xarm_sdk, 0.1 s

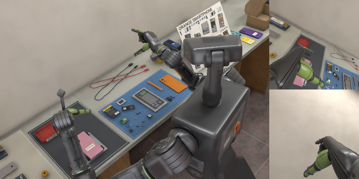R 516 -211 374, 91 9 -40, 39 -45 80, 72, tips 15 -12 123, 16 106 124, 6 43 75, -10 40 66, -21 39 59. L 541 192 228, 3 -83 -56, -88 -29 38, 96, tips 15 12 123, 21 -106 124, 4 -106 125, -13 -107 122, -28 -104 102. Base. Camera -269 730 1148, 49 -57 -66, -80 -60 -8
right.set_servo_cartesian([516.4, -210.5, 374.1, 116.4, -26.3, 82.9])
right.set_gripper_position(634)
right.move_thumb(15.1, -12.3, 123.0)
right.move_index(15.6, 105.5, 123.8)
right.move_middle(6.2, 43.1, 74.6)
right.move_ring(-10.2, 40.2, 66.2)
right.move_little(-21.1, 38.8, 59.5)
left.set_servo_cartesian([541.0, 192.3, 228.3, 145.9, -47.2, -45.1])
left.set_gripper_position(850)
left.move_thumb(15.0, 12.0, 123.1)
left.move_index(21.1, -105.7, 124.2)
left.move_middle(4.0, -106.2, 125.3)
left.move_ring(-12.6, -106.9, 121.5)
left.move_little(-28.2, -104.4, 102.2)
base.move(0.0, 0.0, 0.0)

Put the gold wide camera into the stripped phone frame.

right.set_servo_cartesian([520.1, -162.9, 328.7, 125.0, -10.0, 93.0])
right.set_gripper_position(631)
right.move_thumb(14.9, -12.0, 123.1)
right.move_index(15.5, 105.6, 124.0)
right.move_middle(6.2, 43.1, 74.5)
right.move_ring(-10.4, 40.6, 66.3)
right.move_little(-21.1, 38.6, 59.8)
left.set_servo_cartesian([540.9, 192.5, 228.5, 145.9, -47.2, -45.1])
base.move(-0.1, -0.1, 0.0)
